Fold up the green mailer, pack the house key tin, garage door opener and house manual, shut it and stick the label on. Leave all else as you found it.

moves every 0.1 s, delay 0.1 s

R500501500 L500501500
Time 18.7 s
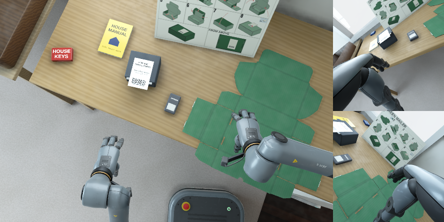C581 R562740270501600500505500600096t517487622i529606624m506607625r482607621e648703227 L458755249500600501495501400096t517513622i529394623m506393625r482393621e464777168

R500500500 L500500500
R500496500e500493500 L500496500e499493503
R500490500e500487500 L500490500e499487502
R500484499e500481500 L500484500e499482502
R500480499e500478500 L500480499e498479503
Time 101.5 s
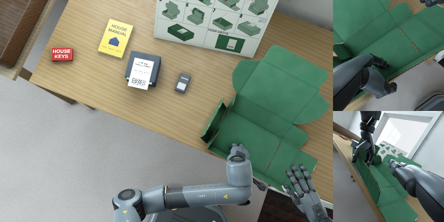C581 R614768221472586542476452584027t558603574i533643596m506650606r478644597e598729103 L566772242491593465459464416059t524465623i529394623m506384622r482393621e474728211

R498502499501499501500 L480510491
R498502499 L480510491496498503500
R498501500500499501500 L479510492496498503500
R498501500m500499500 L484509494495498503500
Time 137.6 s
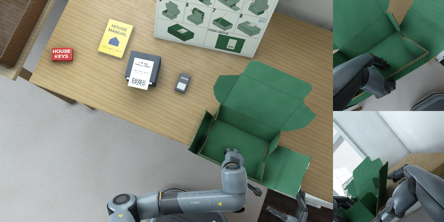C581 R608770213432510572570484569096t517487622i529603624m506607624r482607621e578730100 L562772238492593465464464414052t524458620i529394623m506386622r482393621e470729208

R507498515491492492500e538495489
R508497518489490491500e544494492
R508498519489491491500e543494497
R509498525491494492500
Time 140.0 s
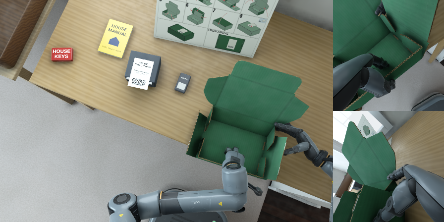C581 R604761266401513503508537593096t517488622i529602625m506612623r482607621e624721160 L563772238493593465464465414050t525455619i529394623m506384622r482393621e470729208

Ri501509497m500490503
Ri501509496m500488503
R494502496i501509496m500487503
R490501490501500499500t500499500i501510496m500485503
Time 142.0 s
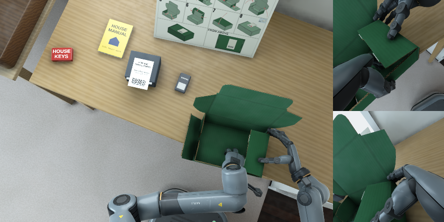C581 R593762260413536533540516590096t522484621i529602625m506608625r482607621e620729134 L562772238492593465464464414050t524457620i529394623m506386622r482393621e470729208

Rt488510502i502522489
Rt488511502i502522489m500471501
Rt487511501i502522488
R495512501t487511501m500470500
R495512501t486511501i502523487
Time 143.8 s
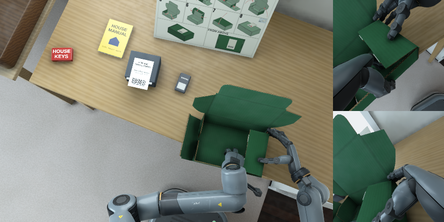C581 R592762260412536532540517590096t519486621i529604624m506609624r482607621e620729135 L562772237493593465464464414050t524457620i529394623m506386622r482393621e470729208

Ri503526484
R498512501499500497500i503527484m500464499
R502510502495501495500
R507509502492503494500i503527484
R511510503490504494500i503528484
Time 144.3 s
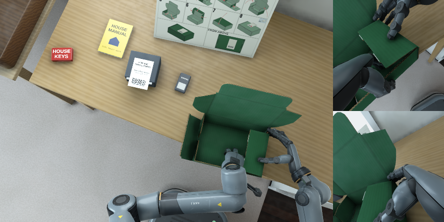C581 R592762261414540531541520589096t515487621i529603624m506609625r482607621e620729135 L562772237493593464464464414050t524456620i529394623m506386622r482393621e470729208

R514513505489506495500i503528483
R513516506488508497500t492506500i503524485 L500511500m500500501
R507513510491506499500t493506500i499493504m500509501 Lm500499501
R504510515496504499500t494507501i498482511m500524503
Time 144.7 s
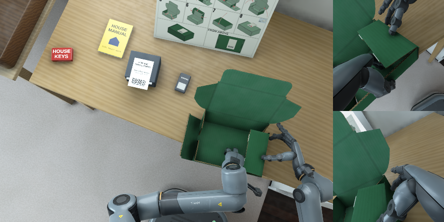C581 R597764263418549530549534580096t511486620i531625613m506578624r482607621e619729139 L562772238492593465464464414050t525456620i529394623m506386622r482393621e470729208

R503508519t496508501i498482509m500526501
R501509519t499508502i499490505m500518499 L499511500
R500508516t500508502m500510498
R499508510t501508502 L499511499
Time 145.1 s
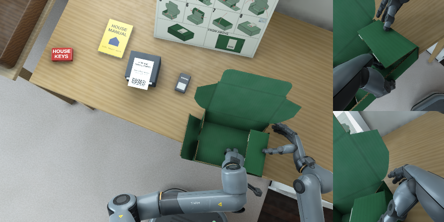C581 R598764269418549530550535579096t511485620i529608623m506604625r482607621e619729144 L562772238492593465464464414050t525456620i529394623m506386622r482393621e470729208

Rt501508502
Rt501507502
Rt501507501
R498507502502500499500t501506501
R494508503504496503500t501506501
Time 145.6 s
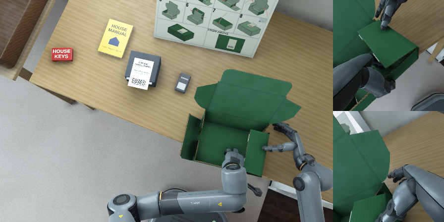C581 R598764270418549530550535579096t514486621i529607623m506607624r482607621e618729146 L562772238492593465464464414050t525456620i529394623m506386622r482393621e470729208

R490508503507492507500t500505501
R488508503508490509500
R489507503508490509500t498504501
R490506503507490510500
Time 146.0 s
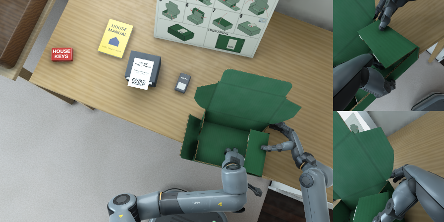C581 R595765270410537522535533588096t519489621i529607623m506607624r482607621e621727150 L562772238492593465464464414050t525457620i529394623m506387623r482393621e470729208

R490504502505490510500
R494502501500489509500t495502500i500498501
R500501501496488509500
R504500500495488510500
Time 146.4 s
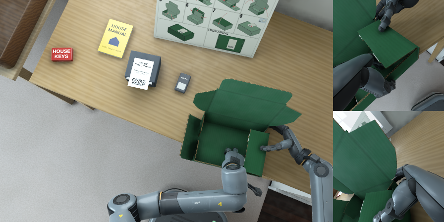C581 R592764270403523510518535592096t518492622i529607623m506607624r482607621e620725156 L562772238493593465464464414050t525457620i529394623m506387623r482393621e470729208

R506499499496489510500
R506499497497490508500
R505499496498491506500
R503500494500494503500
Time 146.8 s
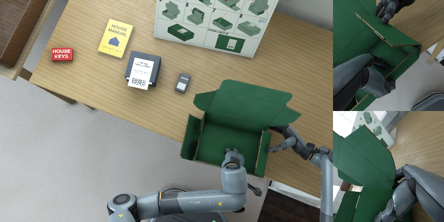C581 R594762268401509492497542591096t515492622i529606624m506607624r482607621e621720168 L562772238493593465464464414050t525457620i529394623m506387623r482393621e470729208

R500501493502498500500t501500500
R499502496
Ri500501500r500499501
Rt501500500r500498501
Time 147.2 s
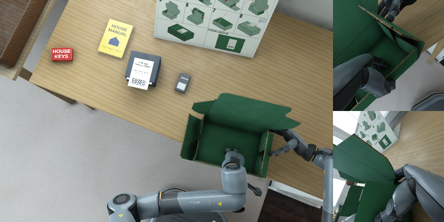C581 R594761265401507487491541591096t516492622i529605624m506607624r482609620e621720168 L562772238492593465464464414050t525457620i529394623m506387623r482393621e470729208

hold
Rt502500500r500497501
R498503499500505496500
R494504495501512491500r500496501
R491506493504515489500r500497501
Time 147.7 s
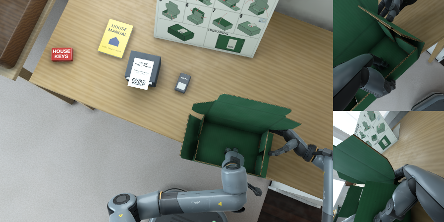C581 R593762265401512492498540591096t518492622i529605624m506607624r482608621e622723160 L562772238493593465464464414050t525457620i529394623m506387623r482393621e470729208

R489508495506514490500
R490510498508512490500r500497501e496509468
R492512499510509490500t499500500r500497501
R494510499508506494500t498500500
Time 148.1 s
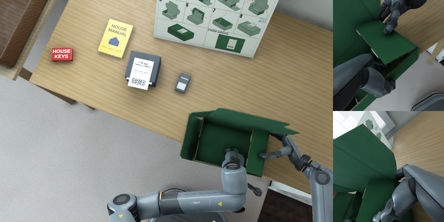C581 R590764263404525511519531593096t519492622i529605624m506607624r482606621e621727148 L562772238492593465464464414050t525457620i529394623m506387623r482393621e470729208

R495508500t494502500r500501500
Ri500502499r500502499
Rt491503500
Rt489503500
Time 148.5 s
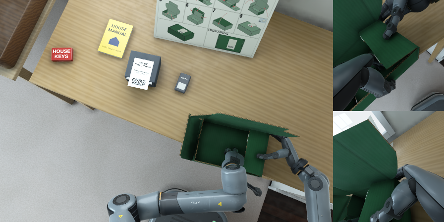C581 R590764263406528517524524594096t525489621i529605624m506607624r482606622e620728145 L562772238493593465464464414050t525457620i529394623m506387623r482393621e470729208

R497507503t488503500
R496507506501501498500t487503500
R496507506501502498500t486504500i500504498
R496507505t486506500
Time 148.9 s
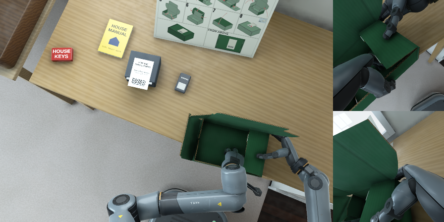C581 R589764264406528517525525594096t521487621i529604624m506607624r482607621e620728146 L562772238493593465464464414050t525457620i529394623m506386622r482393621e470729207

Rt486507500i501505498
hold
Rt487507500i501505498
L499510499t500498499m500499501
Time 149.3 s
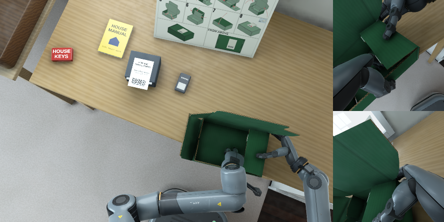C581 R589764265406528518525525593096t518486621i529606623m506607624r482607621e620728146 L562772238493593464464465414050t525457620i529394623m506386622r482393621e470729207

L496507500t500499500m500500501
L492504500496499503500m500501500r500501500
R498508502502501499500t488508500 L489499501500494504500m500501500r500503500
Rt491506500i500502499 L488493500505491504500i500501500r500504500
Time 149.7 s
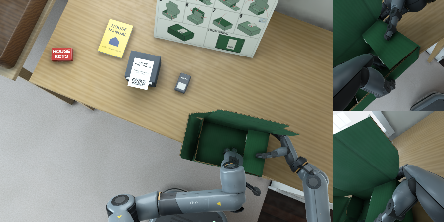C581 R589765265406528518525525593096t514488621i529607623m506607624r482607621e619728146 L561772238493593463465463414050t525456620i529394623m506386622r482393621e469729207

R501505502501502501500t493505500 L490487499509491502500i500502500m500501500r500504500
R501506503501502502500t494505500i500501499 L491485498512493500500t498506502i500504501m500504501r500504500
R502506504501502502500t496505500 L492484498513498498500t496517503i499506501m500507502r500505500
R502505504501501502500t497504501 L492483500512505497500t494524503i499508501m500509502r500505500
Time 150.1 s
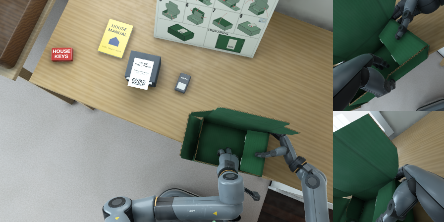C581 R588765266405526519526526593096t512489621i529605624m506607624r482607621e618729147 L556765237495597478477477405049t524459621i529397624m506389623r483399621e464729204

L490481504508512498500t495526502i499508501m500509501r500505500
Rt498504501 L488479506504516498500t496519501i499506500m500507500r500504500
Rt499505501 L487478508502517498500t498512500i500505500m500506500r500504500e475483513
Ri500505498 L486478508502518499500i500505500m500505500r500504500
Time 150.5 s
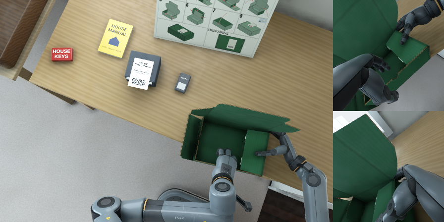C581 R589765267405524520526527593096t513488621i529605624m506607624r482607621e618729147 L552757239496599489462488408066t518485624i528406625m506399624r483404621e457726206

Rt499503500 L485479510502518499500i500504500m500505500r500505500
Rt499503500 L484482511502518498500t499501500i500505500m500505500r500505500
Ri500503498 L482485512501518498500i500504500m500505500r500505500
Rt499502500 L480486514501518499500i500504500m500505500r500504500
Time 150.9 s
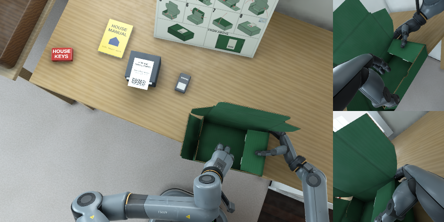C581 R589765266405524520526527593096t516490621i529607623m506607624r482607621e618729147 L545748243496600494439492421065t517490623i527412625m506405624r484410621e445717210

L480487514501518499500m500504500r500504500
Rt499502501i500503498 L479488514501518498500i500502500m500504500r500503500
Ri500504498 L478489515501518498500m500504500
Ri500505497 L475492516501517496500m500505500
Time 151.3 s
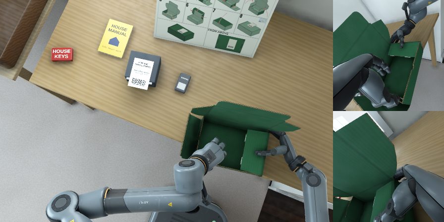C581 R589765267405524520526526593096t517490621i529606624m506607624r482607621e618729147 L536741249497600497419495441061t517490624i527416625m506411624r484415621e432705210

L471495517503515493500
Ri500504498 L467499517504513490500
R500503500i500501500 L464503517504510488500
Ri500500501 L465506517505508486500
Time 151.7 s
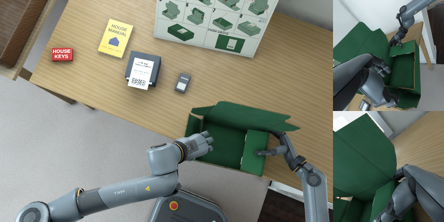C581 R589765267405524520526526593096t517490622i529606623m506607624r482607621e618729147 L522738257508600502407508464058t517490624i527416625m506415624r484415621e417685202

L468509516506505485500
L470512514506501484500
L471515513505499483500
L475514510504498485500
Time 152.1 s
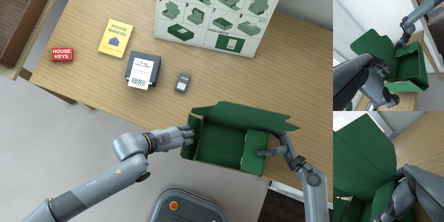C581 R589765267405524520526526593096t518490622i529605624m506607624r482607621e618729147 L511741263528596509409530470058t517490624i527416625m506415624r484415621e413679194

L486509505503499491500
hold
Ri500502499
hold
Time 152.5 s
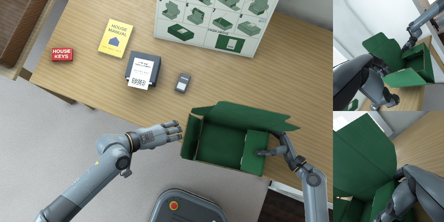C581 R589765267405524520526526593096t518490622i529605624m506607624r482607621e618729147 L504744266542590514415544471058t517490624i527416625m506415624r484415621e414690184

Ri500503499
hold
L501511500500500499500
L503531499501502495500
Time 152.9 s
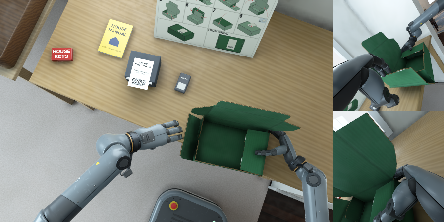C581 R589765267405524520526526593096t518490622i529606623m506607624r482607621e618729147 L504744266541590514415544471058t517490624i527416625m506415624r484415621e414690184

Ri500499500 L508537497502503494500
Rt497503500 L518521496501504496500
L524503496500506500500
Rt497502500 L526493497499510504500
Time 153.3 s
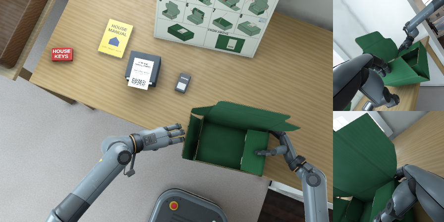C581 R589765267405524520526526593096t518491622i529606623m506607624r482607621e618729147 L510754264548587513417550476058t517490624i527416625m506415624r484415621e420702185

L526492498499512506500
L527495498499511506500
L527497498499510506500e507493531
L526498498499509507500
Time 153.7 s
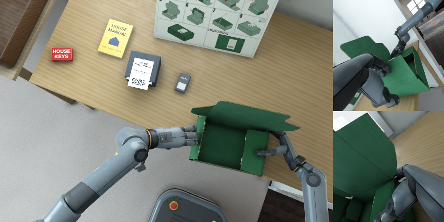C581 R589765267405524520526526593096t518490622i529606623m506607624r482607621e618729147 L520752263543590505411543488058t517490624i527416625m506415624r484415621e421701195

L522499499500509508500
L517499500500511510500
Rt496502500 L514502501500512512500i500499500
L517509500501511514500
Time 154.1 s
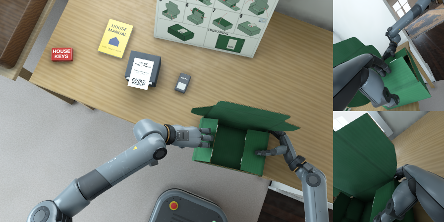C581 R589765267405524520526526593096t518490622i529606623m506607624r482607621e618729147 L529751262531595499405531502058t517490624i527417625m506415624r484415621e426699208

L518516499502509514500
L516520499503508515500
L512524499502507513500
Rt497502500 L508527500502505509500
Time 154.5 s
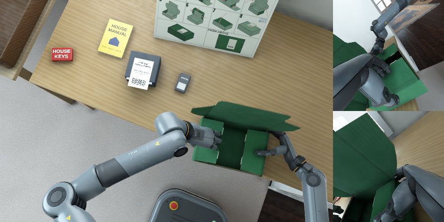C581 R589765267405524520526526593096t517491622i529606623m506607624r482607621e618729147 L535756262510599498402510516058t517490624i527417625m506415624r484415621e436700219

L504529500501503506500
L500529500501502503500m500499501
L498524500
L498513501
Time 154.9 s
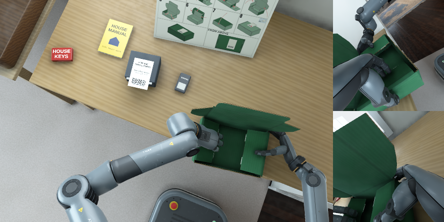C581 R589765267405524520526526593096t517491622i529606623m506607624r482607621e618729147 L537768262500600499402500522058t517490624i527416625m506416624r484415621e442704222

L500505500
hold
Li500501500m500501500
hold
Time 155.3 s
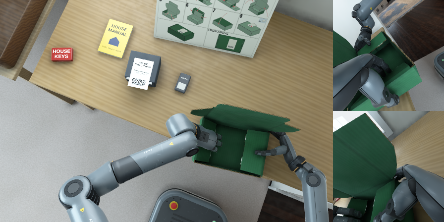C581 R589765267405524520526526593096t517491622i529606623m506607624r482607621e618729147 L536771262500600499402500522058t517490624i527416625m506415625r484415621e442705221

hold
hold
Lm500502500
Rt498501500
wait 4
Li500500501
hold
hold
Li500501500
hold
hold
hold
Li500500499
hold
hold
hold
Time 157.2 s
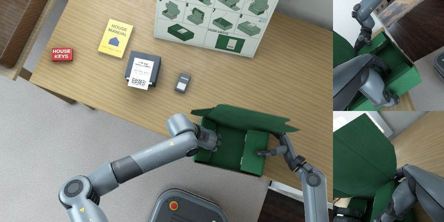C581 R589765267405524520526526593096t517491622i529606623m506607624r482607621e618729147 L536771262500600499402500522058t517490624i527416624m506416625r484415621e442705221

Lt500497500i500504500m500501500r500503500
Lt500495500i499506500r500505500
Li500501500m500501500r500505500
Lt500496500m500499500r500505500
Lt500496500r500505500
Lt500494500i500505500m500503500r500503500
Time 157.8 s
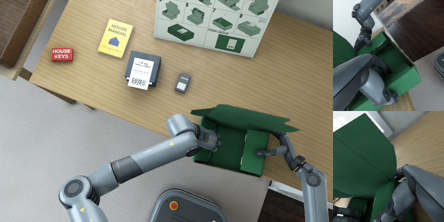C581 R589765267405524520526526593096t517491622i529606623m506607624r482607621e618729147 L536771262500600499402500522053t517486624i527417624m506416625r485421621e442705221

Lm500503500r500501500
L499501501t501494499i500505500
Rt498501500 L499501502t501492499i500505500m500503500r500501500
L499502502t501491499i500506500m500504500
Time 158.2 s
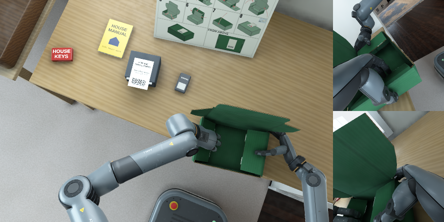C581 R589765267405524520526526593096t517491622i529606623m506607624r482607621e618729147 L536771262500600499402500522048t517483624i527420625m506418625r485422621e442705221

L498501502t500491499i500507500
L498501502t500490498i499507499m500504499r500501500
L498501502500499500500t500489498i499508499m500504499r500502500
L498501502t500489498i499508499m500505499
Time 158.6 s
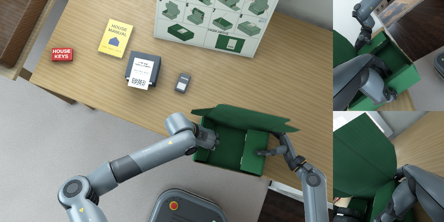C581 R589765267405524520526526593096t517491622i529606623m506607624r482607621e618729147 L535771263500600499402500522039t517479623i526424624m506422624r485423621e442705221

L497501502t501489498i499508499r500502500
L498501502t501488498i499508499m500504500r500502500
L498501502t501488498i499509499m500504500r500502500
L498501502t501488497i499510498m500505499r500502500
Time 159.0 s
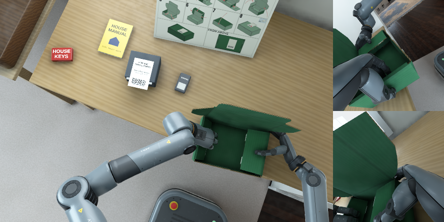C581 R589765267405524520526526593096t517491622i529606623m506607624r482607621e618729147 L534771264500600499402500521030t517473622i526428624m506426624r485425621e441705221

L497501502t501487497i499510498m500505499r500502500
L498500502t501487497i499510498m500505499r500503500
L498500502t501488497i499510498
L498501502t501487496i499511497m500504499r500503500
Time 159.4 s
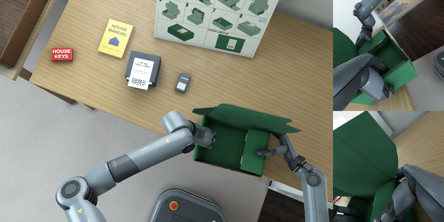C581 R589765267405524520526526593096t517491622i529606623m506607624r482607621e618729147 L533771265500600499402500521018t517467622i525433624m506432623r485428621e441704221

R500503500 L497501502t501486496i499512497m500505499r500503499
L497501502t501485495i499513496m500506499r500503499
Lt502484495i499514496m500507499r500503500
Lt502482494i499515496m500507498r500502500
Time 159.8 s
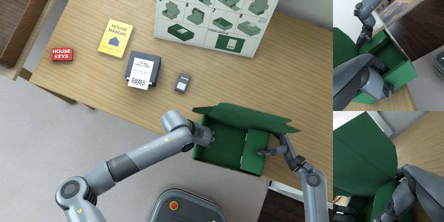C581 R589765267405524520526526593096t518491622i529606623m506607624r482607621e618729147 L532771265500600499402500521016t516466622i525434624m506432624r485432620e441704221

Lt502481493i499515495m500508497r500502500
Lt503479492i499516495r500503499
hold
Lt503478492i499517495m500508498
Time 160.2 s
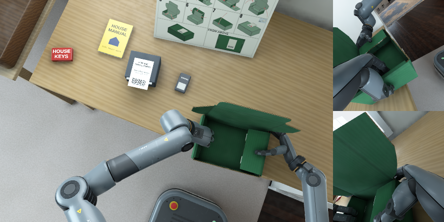C581 R589766267405524520526526593096t518491622i529606623m506607624r482607621e618729147 L532771265500600499402500521015t516466622i525435624m506434623r486433620e441704221

Lt503477491m500508498r500502500
L500501500499499499500t503476490i499517494m500508498
L498501501498499493500t504475489i499517493m500508497r500502500
L496501501497500486500
